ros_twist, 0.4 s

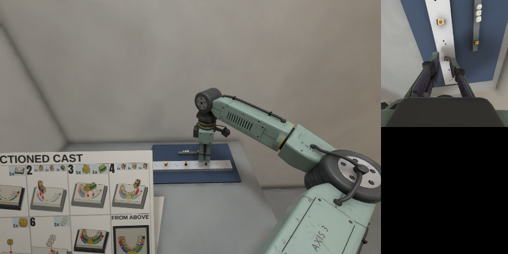R 706 18 81, 0 0 -100, 100 -2 0, 23. Base. Camera 244 12 518, 83 12 -54, 14 -99 0

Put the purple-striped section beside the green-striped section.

twist: {linear: {x: 0.008, y: -0.025, z: -0.022}, angular: {x: 0.01, y: 0.00, z: -0.37}}
gripper: {position: 0.023}
cmd_vel: {linear: {x: 0.000, y: 0.000}, angular: {z: 0.000}}
